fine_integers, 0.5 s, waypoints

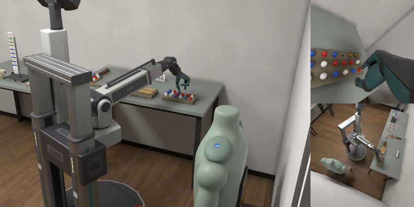R 705 -77 892, 0 1 -100, 92 -38 0, 14, tips 15 25 122, 15 70 123, 6 36 87, -8 31 78, -18 32 70. Base. Camera -931 -1347 1673, 67 62 -40, 69 -73 2
70512,-7704,89156,-26064,-17439,-57,1358,1520,2455,12205,1510,7020,12310,611,3606,8689,-839,3127,7825,-1835,3202,7041,0,0,0

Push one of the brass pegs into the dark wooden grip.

71203,-9915,89220,-26442,-17031,-33,1348,1510,2468,12206,1551,7027,12305,610,3600,8691,-849,3151,7720,-1750,3247,7033,13,-1,0
